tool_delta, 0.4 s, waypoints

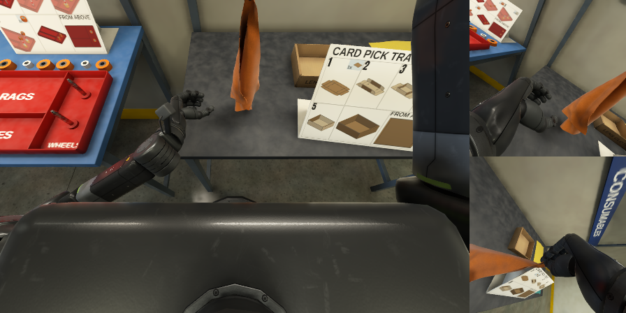R 27 186 426, 64 76 -7, 26 -14 96, 0, tips 15 53 121, 23 54 127, 4 52 127, -13 47 122, -27 49 109. L -88 400 340, 71 40 58, 63 1 -78, 38, tips 15 -21 124, 21 -73 125, 4 -74 125, -13 -74 122, -28 -76 110. Base. Head 0 66. Camera 573, 0 92 39, 100 0 0

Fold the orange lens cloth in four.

R500500500500500500501t506529480i495472485m501484490r500500500l500501500 L506529520529507488501t500500500r500500500l500500500 B500500500
